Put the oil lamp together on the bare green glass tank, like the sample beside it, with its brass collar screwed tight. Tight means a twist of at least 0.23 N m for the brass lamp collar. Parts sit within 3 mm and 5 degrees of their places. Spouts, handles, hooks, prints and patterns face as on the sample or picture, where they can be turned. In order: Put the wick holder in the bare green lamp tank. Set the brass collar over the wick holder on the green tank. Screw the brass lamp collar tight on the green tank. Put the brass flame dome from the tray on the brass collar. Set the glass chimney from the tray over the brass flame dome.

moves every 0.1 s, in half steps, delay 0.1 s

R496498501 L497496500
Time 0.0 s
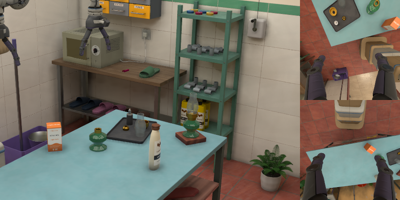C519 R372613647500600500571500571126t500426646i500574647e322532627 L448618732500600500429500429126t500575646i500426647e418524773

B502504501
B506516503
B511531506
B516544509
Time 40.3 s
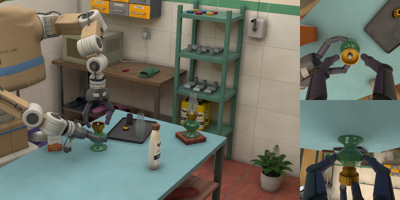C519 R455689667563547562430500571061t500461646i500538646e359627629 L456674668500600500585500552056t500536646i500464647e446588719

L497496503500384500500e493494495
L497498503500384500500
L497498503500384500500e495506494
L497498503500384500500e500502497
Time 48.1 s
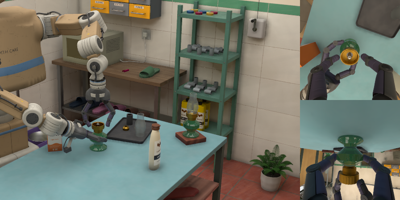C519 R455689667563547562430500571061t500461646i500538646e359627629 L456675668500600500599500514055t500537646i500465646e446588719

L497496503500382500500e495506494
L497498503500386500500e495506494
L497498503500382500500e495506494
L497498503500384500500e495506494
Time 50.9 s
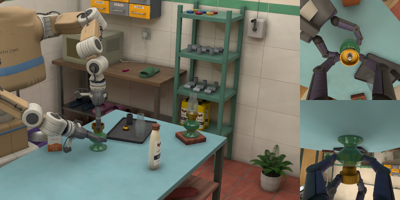C519 R455689667563547562430500571061t500461646i500538646e359627629 L456676668500600500497500600040t500528645i500471646e446586719

L497498503502602499500e494502492
L497498503500602500500
L498498504500602500500e496504495
L498498504500602500500e496506495
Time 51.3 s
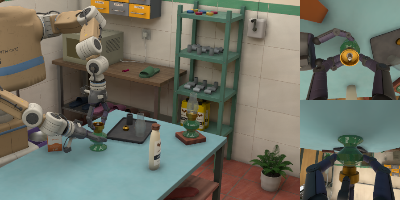C519 R455689667563547562430500571061t500461646i500538646e359627629 L456676668500600500564500577040t500528645i500471646e445584719

L497496503500598500500
L498496501500594500500e494504492
L497498503500592497500
L497498503500588497500e499510496
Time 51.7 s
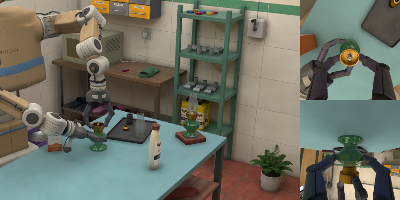C519 R455689667563547562430500571061t500461646i500538646e359627629 L456676668499600500598501518040t500528645i500471646e445584719

L497496503500582500500
L500498503500574500500
L497498503500568500500e495504494
L497496503500562500500
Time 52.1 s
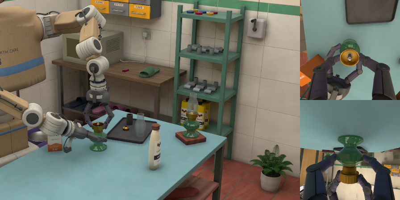C519 R455689667563547562430500571061t500461646i500538646e359627629 L456676668500600500593500463040t500528645i500471646e445583719

L497498503500560500500e500508497
L498498504500558497500
L498498504502558499500
L498496504500558500500e496504495
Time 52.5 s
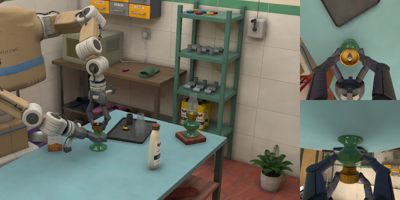C519 R455689667563547562430500571061t500461646i500538646e359627629 L456676668500600500569500428040t500528645i500471646e445584719

L497498503500560500500
L497498503500558500500e499510496
L497496503500560500500
L497498503500558500500e500508497
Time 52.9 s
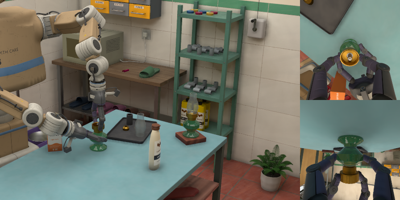C519 R455689667563547562430500571061t500461646i500538646e359627629 L456676668500600500538500408040t500528645i500471646e444584718

L498498504499558498500
L498498504500560500500e500508497
L500496503500560500500
L498498501500560500500
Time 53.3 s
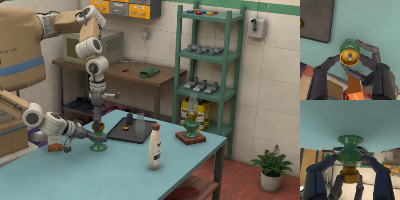C519 R455689667563547562430500571061t500461646i500538646e359627629 L456676668500600500492500400040t500528645i500471646e445584719

L497498503499558498500e496504495
L497496503500558500500
L498498504500560500500e496504495
L500496503500560500500e496504495
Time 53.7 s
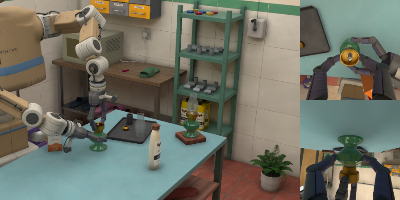C519 R455689667563547562430500571061t500461646i500538646e359627629 L456676668500600500453500412040t500528645i500471646e445584719

R496496501500500500500 L497496503500494500500e496504495
hold
R496496501
hold
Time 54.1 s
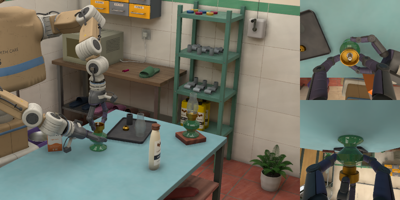C519 R455689667563547562430500571061t500461646i500538646e359627629 L456676668499600500451500413040t500528645i500471646e444583718

hold
L498496501500516500500e499510496
L498498501500528500500
L498498501500524500500
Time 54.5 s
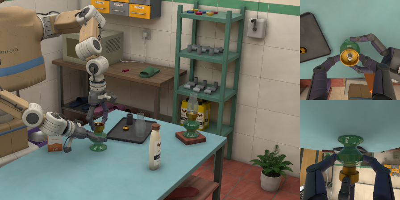C519 R455689667563547562430500571061t500461646i500538646e359627629 L456676668499600500444500417040t500528645i500471646e444583719

L497496503
hold
hold
Lt500476491i500537484
Lt500491498i500514497
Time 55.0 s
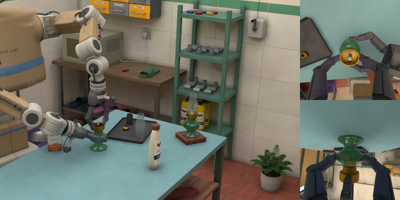C519 R455689667564547561431500572061t500461646i500539646e359627629 L456676668500600500439500421040t500528645i500471646e444584718

Lt500501500i500499500
Lt500503500i500497500
Lt500504500i500495500
Lt500506500i500494500
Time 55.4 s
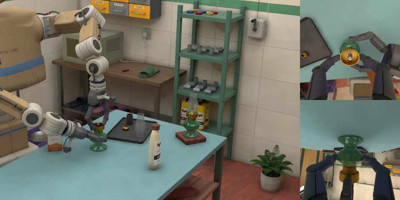C519 R455689667563547561430500572061t500461646i500538646e359627629 L456676668499600500439500421046t500531645i500468646e444583718

hold
Li500497500
L498496501t500501501
L497484503500494500500
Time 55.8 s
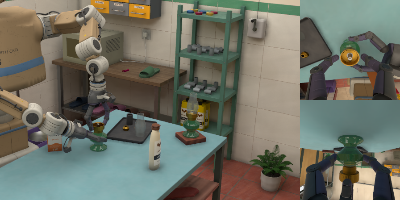C519 R455689667563547562430500571061t500461646i500538646e359627629 L456676668499600500438500421056t500536645i500464646e444583718

L500472506500484500500
L506464516500466500500
L512460527500452500500
L517470535500448500500
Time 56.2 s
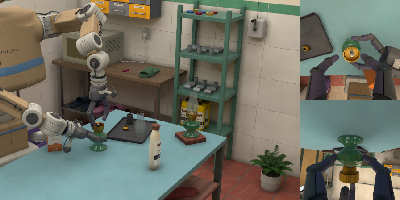C519 R455689667563547562430500571061t500461646i500538646e359627629 L457671670499600500452500412056t500537646i500463646e445581720

L520482538500450500500
L516490531502462499500
L510494521502474499500
L502496512
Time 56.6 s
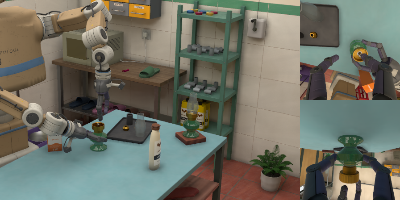C519 R455689667563547562430500571061t500461646i500538646e359627629 L461668676500600500481500402056t500537646i500463646e450579727

L500498506500496500500
hold
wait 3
L496496501
L494496500
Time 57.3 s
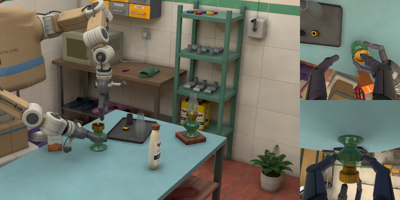C519 R455689667563547562430500571061t500461646i500538646e359627629 L462668677500600500485500401056t500537646i500463646e451579728

hold
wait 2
Lt500502500i500498501
Lt500512503i500489503
Lt500523503i500476503
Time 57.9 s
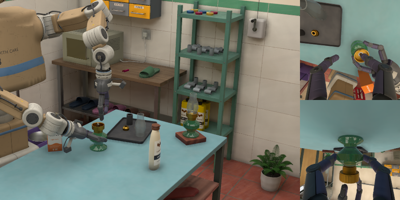C519 R455689667563547562430500571061t500461646i500538646e359627629 L461668677500600500485500401057t500537646i500463646e451579728

Lt500531500i500469500
Lt500523498i500473497
Lt500515497
Lt500508498i500493498
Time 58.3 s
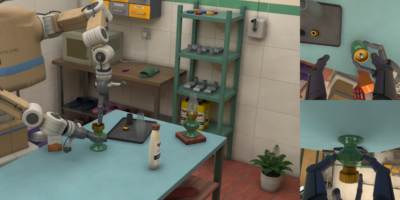C519 R455689667563547562430500571061t500461646i500538646e359627629 L461668677500600500485500401118t500568648i500433648e451579728

hold
Lt500501499
L498490504500498500500t500487500i500512500
L501476507500494500500
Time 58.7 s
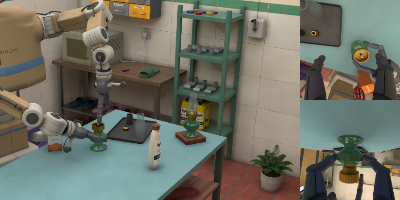C519 R455689667563547562430500571061t500461646i500538646e359627629 L461668677500600500485500401126t500575646i500426647e451579728

L508470519500480500500t500489500i500511500
L518476537500458500500t500493499i500510499
L528486552500440500500t500494500i500511500
L533492561500430500500t500495500i500511500e529500546
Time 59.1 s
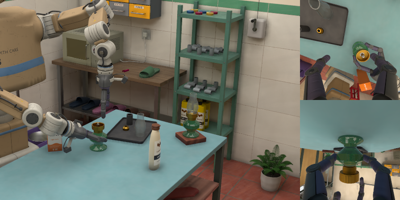C519 R455689667563547562430500571061t500461646i500538646e359627629 L463664680500600500500500400103t500560646i500440647e453577732

L533496564500428500500t500494500i500512499e527502548
L533496561500430500500t500493500i500512495e522496547
L533498564501428502500t500492500i500512491e519498547
L533498564503428500500t500492500i500512486e517502548
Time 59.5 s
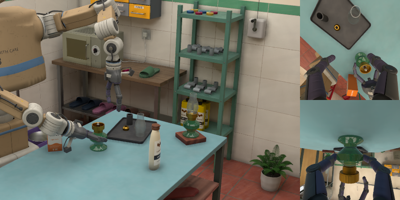C519 R455689667563547562430500571061t500461646i500538646e359627629 L471663693500600499548499412080t500553646i500456645e459576744

L533502561502428499500t500492497i500504493e518510545
L534510558502428499500t500492493i500504493
L530524553500426500500t500492490
L521542543500428500500t500493491
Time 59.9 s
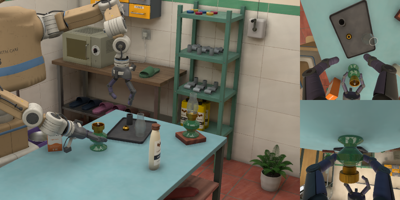C519 R455689667563547562430500571061t500461646i500538646e359627629 L478664706500600500585500448059t500542643i500466634e463578755

L512556529500428500500t500496495
L505564515502428499500t500498496
L501564504502430499500t500498497
L497558500500438500500t500497497i500501499
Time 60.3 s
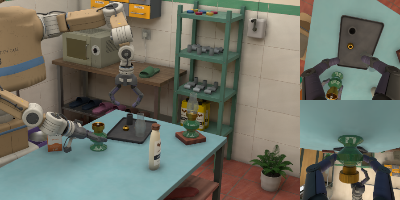C519 R455689667563547562430500571061t500461646i500538646e359627629 L482675712500600500600500497050t500535634i500468631e466586760

L496546501500450500500t500497502i500506498
L496530501499466498500t500501501i500499500
L497514500499480498500t500500499i500500501
L497504500t500500497i500497501
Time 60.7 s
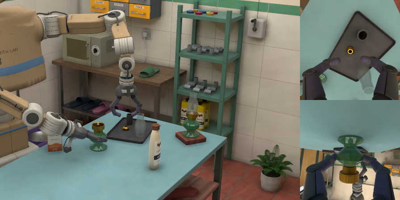C519 R455689667563547562430500571061t500461646i500538646e359627629 L482686712500600500595500533045t500533634i500471630e467594759

L497500500500496500500t500499497
hold
hold
hold
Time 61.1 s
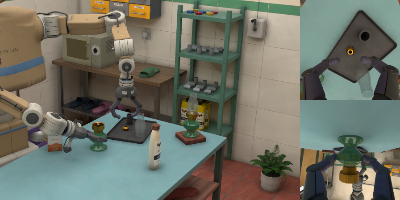C519 R455689667563547562430500571061t500461646i500538646e359627629 L482687712500600500593500537047t500532630i500468631e467595759

L496510501t500496500i500504500
L496528501
L496544501i500504500
L497550500t500497499i500502499e497524481
L497540500t500499500i500501500e497520484
